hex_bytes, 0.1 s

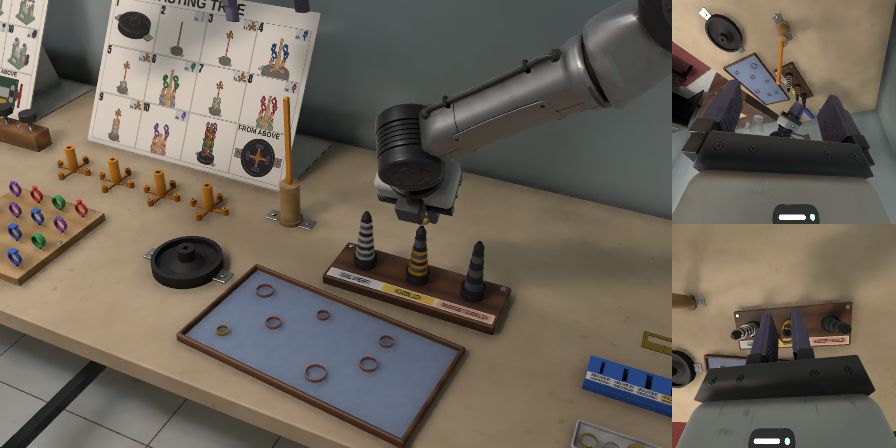R 119 533 807, 22 81 55, 93 0 -36, 19. L -98 350 1042, 10 96 -25, 92 0 38, 94. Base. Camera 670, 0 57 82, 100 0 0

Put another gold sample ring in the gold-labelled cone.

7EE7FB8308057C1803D35800800800800800800000800800800
